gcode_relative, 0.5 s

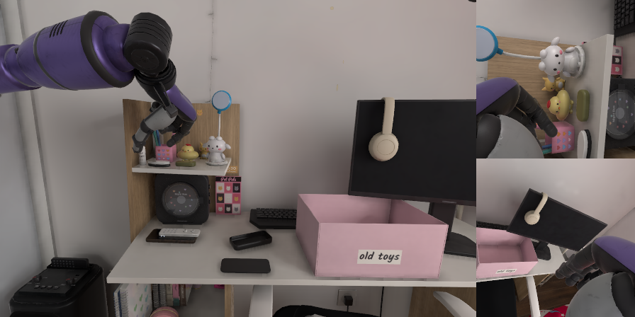R 607 -22 1309, 0 0 -100, 100 0 0, 168, tips 26 -19 216, 37 182 218, 7 183 219, -22 184 213, -49 181 180. L 658 673 1071, -15 68 -72, -97 -23 -2, 64, tips 26 -20 218, 26 -143 219, 11 -76 130, -17 -70 116, -37 -68 105. Camera 325 -32 1164, 69 70 -18, 72 -70 1

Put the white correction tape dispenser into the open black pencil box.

T2 G91 G1 X16.4 Y10.7 Z-3.3 A0.0 B0.0 C0.0 S36.6
T2 M100 (thumb) 0.0 -14.4 0.0
T2 M100 (index) 0.1 18.7 0.0
